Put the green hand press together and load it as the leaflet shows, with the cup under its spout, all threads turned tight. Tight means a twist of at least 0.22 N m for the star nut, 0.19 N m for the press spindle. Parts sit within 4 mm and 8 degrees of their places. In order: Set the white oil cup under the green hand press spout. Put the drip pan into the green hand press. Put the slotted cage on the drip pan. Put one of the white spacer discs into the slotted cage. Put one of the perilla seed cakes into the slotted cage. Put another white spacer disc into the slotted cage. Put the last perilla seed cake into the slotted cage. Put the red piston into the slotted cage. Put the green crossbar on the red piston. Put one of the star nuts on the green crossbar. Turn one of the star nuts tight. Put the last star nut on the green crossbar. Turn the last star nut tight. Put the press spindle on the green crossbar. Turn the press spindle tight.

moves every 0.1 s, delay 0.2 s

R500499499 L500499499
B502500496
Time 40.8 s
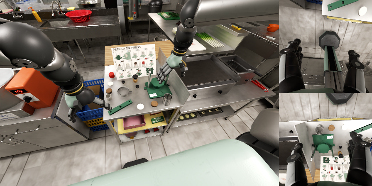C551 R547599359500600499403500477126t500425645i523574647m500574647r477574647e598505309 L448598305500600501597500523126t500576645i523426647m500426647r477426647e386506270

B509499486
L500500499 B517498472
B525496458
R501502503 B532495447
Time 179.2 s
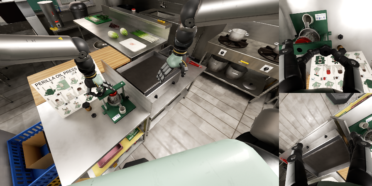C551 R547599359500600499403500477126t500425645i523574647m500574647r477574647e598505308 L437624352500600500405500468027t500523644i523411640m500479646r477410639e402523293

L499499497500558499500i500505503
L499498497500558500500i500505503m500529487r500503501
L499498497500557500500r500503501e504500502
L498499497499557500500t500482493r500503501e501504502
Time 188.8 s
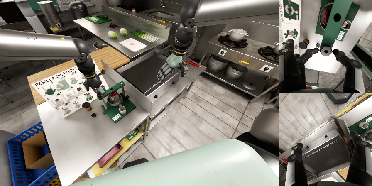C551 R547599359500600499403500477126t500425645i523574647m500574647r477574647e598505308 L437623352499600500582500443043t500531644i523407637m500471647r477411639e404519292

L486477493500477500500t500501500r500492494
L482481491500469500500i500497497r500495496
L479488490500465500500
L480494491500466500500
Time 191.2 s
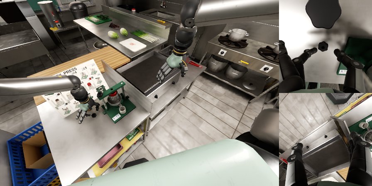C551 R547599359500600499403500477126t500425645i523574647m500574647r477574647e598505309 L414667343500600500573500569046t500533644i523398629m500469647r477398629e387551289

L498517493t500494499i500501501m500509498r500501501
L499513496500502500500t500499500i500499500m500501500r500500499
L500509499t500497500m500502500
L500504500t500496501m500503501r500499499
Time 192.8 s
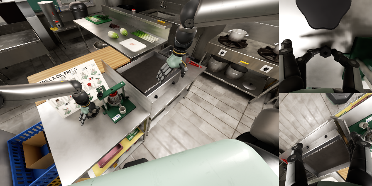C551 R547600359500600499403500477126t500425645i523574647m500574647r477574647e598505309 L413673341500600500577501563028t500524645i523410639m500478647r477409638e386557288

L500487498i500503502r500507504
L500492499
Lr500506503
Lr500506503
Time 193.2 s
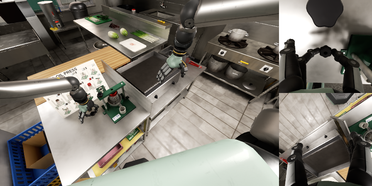C551 R547600359500600499403500477126t500425645i523574647m500574647r477574647e598505309 L413668341500600500577500563028t500524645i523414642m500478647r477417642e385553287

Li500499499
L500498499
L500493499
L500485499i500502501
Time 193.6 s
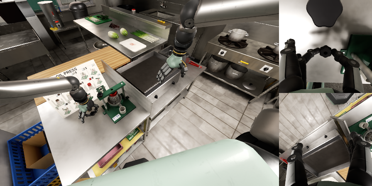C551 R547600359500600499403500477126t500425645i523574647m500574647r477574647e598505309 L413667341500600500577500563028t500524645i523414642m500478647r477422645e385553287

L500471500500499500500
L500457500500498500500i500504502
L502446501500495500500t500487496m500521492
L504438502500490500500i500503501
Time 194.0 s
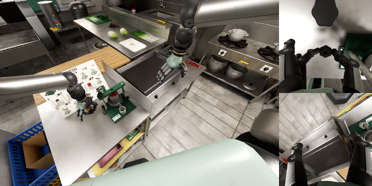C551 R547600359500600499403500477126t500425645i523574647m500574647r477574647e598505309 L414656341500600500576500565028t500524645i523415642m500478647r477422645e383547285

L507437503500484500500t500485495i500503501m500524490e503469496
L509439506500478500500t500482494i500503501m500528488e508469499
L511446508499469500500t500480492i500504502m500531486e515467503
L514455509499463500500t500477491i500503501m500534484e520467506
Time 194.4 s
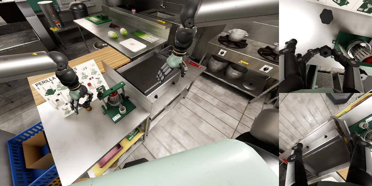C551 R547599359500600499403500477126t500425645i523574647m500574647r477574647e598505309 L416628343500600501559499581028t500524645i523420644m500479646r477422645e383532282

L514468509500464501500t500475490m500537481e519479508
L513479509500466501500e517487509
L513486509500466500500e517491510
L514488510500463500500e518491510
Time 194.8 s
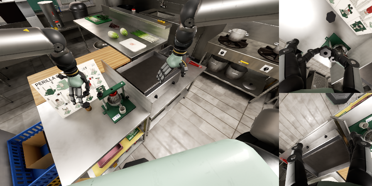C551 R547599359500600499403500477126t500425645i523574647m500574647r477574647e598505309 L422613347500600500509500600027t500524645i523423645m500479646r477422645e389522284

L515490510500461500500e519494511
L516490510500461500500e518497511
L517492510500461501500e520497511
L517493511501461501500e521498512
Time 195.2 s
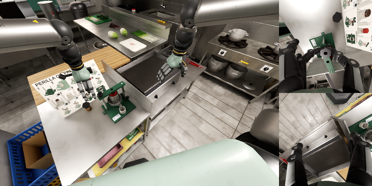C551 R547599359500600499403500477126t500425645i523574647m500574647r477574647e598505309 L429609352500600500452500588027t500524645i523423645m500479646r477422645e397518288

L517493512501460500500e522497512
L517495511500460500500e522500512
L517496512501460500500e522501512
L518497512501459500500e522504513
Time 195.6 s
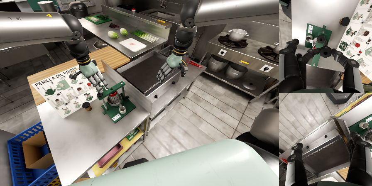C551 R547599359500600499403500477126t500425645i523574647m500574647r477574647e598505309 L436606358500600500411500545027t500524645i523423645m500479646r477422645e406517292

L518497511500460500500e524503512
L519498511500460500500e526505512
L518498512501460501500e527505511
L518499512501461500500e525507511
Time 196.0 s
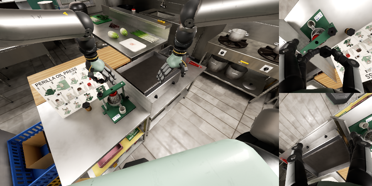C551 R547599359500600499403500477126t500425645i523574647m500574647r477574647e598505308 L445605364500600500401500484027t500524645i523423645m500479646r477422645e415518297

L518499511501462500500e526506510
L517500511501463500500e528508511
L518501511501462500500e530509510
L518502512501460500500e531513510
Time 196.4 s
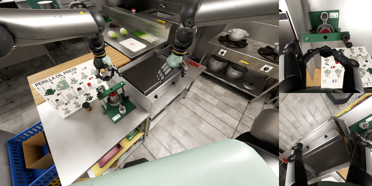C551 R547599359500600499403500477126t500425645i523574647m500574647r477574647e598505308 L453605370500600500426500432027t500524645i523423645m500479646r477422645e426520301

L518502512501460500500e533514509
L519504512501460500500e536516508
L518507511501460500500e538520508
L518510510501462500500e538521506
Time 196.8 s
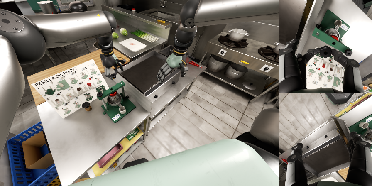C551 R547599359500600499403500477126t500425645i523574647m500574647r477574647e598505308 L461607376500600500479500402027t500524645i523423645m500479646r477422645e439525304

L514513508501470500500e532522504
L509515505501478500500e525524503
L504512501501488500500e515519502
L501508498e507511501
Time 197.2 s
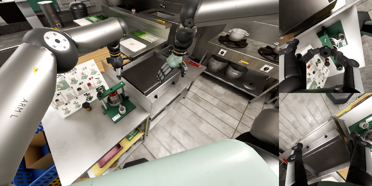C551 R547600359500600499403500477126t500425645i523574647m500574647r477574647e597505308 L468613380499600500526500403027t500524645i523423645m500479646r477422645e452534306

L498504497t500478491m500534484e503505500
Lt500484495i500502501m500525490r500502501e503504500
Lt500489497m500518494
Li500501501
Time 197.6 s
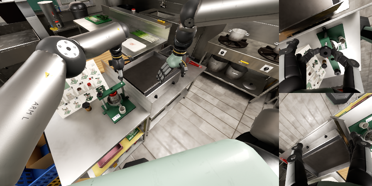C551 R547599359500600499403500477126t500425645i523574647m500574647r477574647e598505308 L468615381499600500529500404027t500524645i523423645m500479646r477422645e453536306

Lr500499500
Li500499500r500499500
hold
L498499494
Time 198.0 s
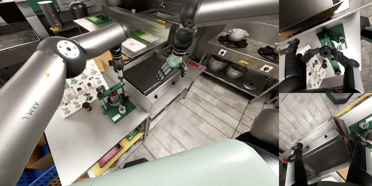C551 R547600359500600499403500477126t500425645i523574647m500574647r477574647e597505308 L468615381499600500529501404028t500524645i523423646m500479647r477423646e453536306

hold
L498499496500499500500
hold
hold
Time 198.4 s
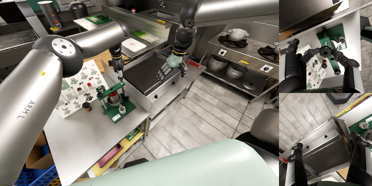C551 R547600359500600499403500477126t500425645i523574647m500574647r477574647e598505308 L468615381499600500529501404028t500524645i523423646m500479647r477423646e452536306

L499502496500496500500
L498504496500491499500
L498506497500485499500e502505500
L498507497500481500500e503507501
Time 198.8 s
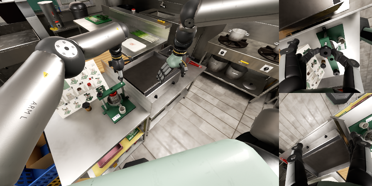C551 R547600359500600499403500477126t500425645i523574647m500574647r477574647e597505308 L468616380500600500536500407028t500524645i523423646m500479647r477423646e452537306

L499508496500481500500e505511501
L500509497501483500500t500486495i500499499m500522491
L500509496500489500500t500487496i500500499m500520493
L498508496500494500500t500488496m500518493
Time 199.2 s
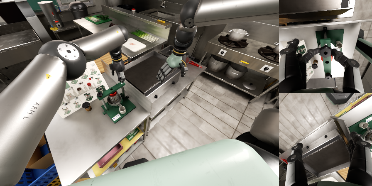C551 R547599359500600499403500477126t500425645i523574647m500574647r477574647e598505308 L468620381500600500560500420028t500524645i523423646m500479647r477423646e452540307

L499507496
L498506497
hold
hold
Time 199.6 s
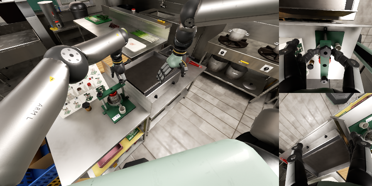C551 R547599359500600499403500477126t500425645i523574647m500574647r477574647e598505308 L468624381500600500564500423028t500524645i523423645m500479646r477423646e452542307

L499500496500524500500m500518494
L499500496500548500500
L499499496500557499500t500487495m500520493
L499499496500557499500t500484494i500499500m500523491
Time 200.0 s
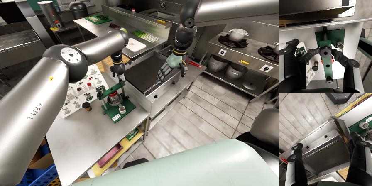C551 R547599359500600499403500477126t500425645i523574647m500574647r477574647e597505308 L468624381500600500533500406028t500525645i523423645m500479646r477423646e451539307

L499499496500557500500t500482493m500527489r500500499
L499499496500557500500t500479492m500530486e502496499
L499499496500556499500t500477491m500534484e504502500
L499499497499557499500t500475489m500537481r500499500e502505501
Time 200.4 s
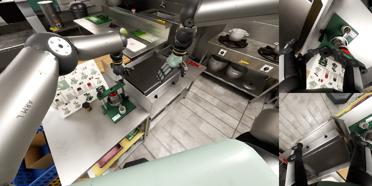C551 R547599359500600499403500477126t500425645i523574647m500574647r477574647e598505308 L468624380499600500449500414027t500524644i523422645m500479646r477423645e448534306

L498499497500558500500e503505501
L498499497500558500500e503505501
L498499497499556500500m500536482e505502500
L499499497499556500500e505502500
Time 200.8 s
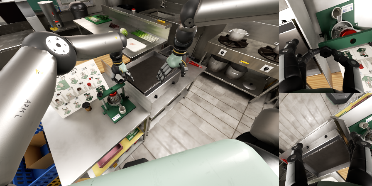C551 R547599359500600499403500477126t500425645i523574647m500574647r477574647e598505308 L468624380500600500401500485027t500524644i523422645m500479646r477422645e447534306

L499499497500557500500e505502500
L499499498500557500500e503502500
L499499498500556500500e504505501
L499499498500558500500e504506501
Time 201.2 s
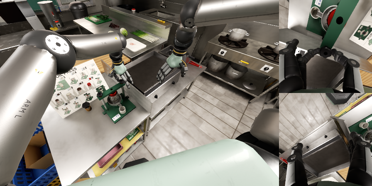C551 R547599359500600499403500477126t500425645i523574647m500574647r477574647e598505308 L468624380500600500424500565027t500524644i523422645m500479646r477422645e448532306

L499499498500557499500e503505501
L500499497500557500500e502505501
L500499497500557500500e503505501
L500499497500557500500e505503500
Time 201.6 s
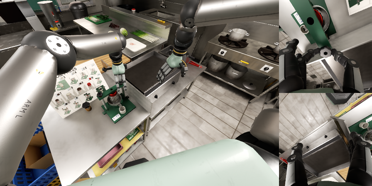C551 R547599359500600499403500477126t500425645i523574647m500574647r477574647e598505308 L468624380500600500502500600027t500524644i523422645m500479646r477422645e448533306

L500499497500558500500e504502500
L500499497500558499500e503505501
L500499497499557499500e504505501
L500499497500558499500e505503500
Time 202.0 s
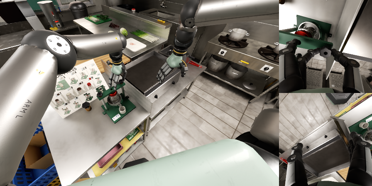C551 R547599358500600499403500477126t500425645i523574647m500574647r477574647e598505308 L468624380500600500577500563027t500524644i523422645m500479646r477422645e448533306

L500499497500558500500e504502500
L500499497500555500500
L500499497500544499500
L499499496500530499500t500481493m500529488
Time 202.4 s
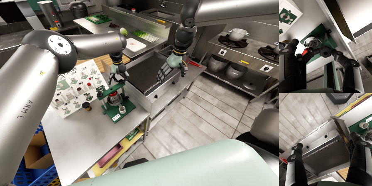C551 R547599358500600499403500477126t500425645i523574647m500574647r477574647e598505308 L468624380499600500598501482027t500523644i523422645m500479646r477422645e449532305

L499499496500516499500t500494498m500511497
Lt500501500m500501500
L499499497500499500500m500500499
L499499497500494500500t500501500m500500499e503509502
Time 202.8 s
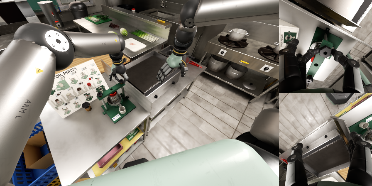C551 R547599358500600499403500477126t500425645i523574647m500574647r477574647e598505308 L468624380500600500589500454029t500524644i523422645m500478647r477422645e448529305

L499499497500475500500e502517504
L498499497500454500500t500503500m500499500
L498499497500444500500t500504500m500497500e506522504
L499499496500443500500
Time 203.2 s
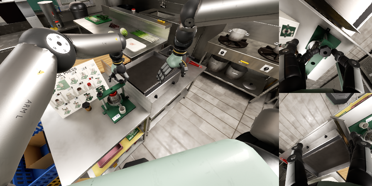C551 R547599359500600499403500477126t500425645i523574647m500574647r477574647e598505308 L468624380500600500600500490032t500526644i523422645m500476646r477422645e448533306

L499500496500443501500t500502500i500498499r500498499
L498499496500444501500i500488494m500498500r500487493e510515501
L500499496500443501500i500483491r500484491e506507501
L499499497501444501500i500486492r500484490e504503500
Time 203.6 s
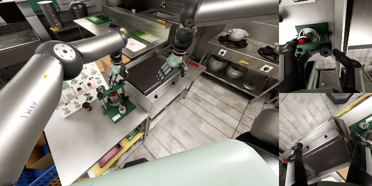C551 R547599359500600499403500477126t500425645i523574647m500574647r477574647e598505308 L468624380500600500571500570038t500529645i523419644m500473646r477420644e450540307

L499499496501443500500i500487491r500487491e503503499
L498499497500443500500r500490492e503502501
L499500497500443500500i500493494e504502500
L500499497500443500500i500496496r500497497e505504500
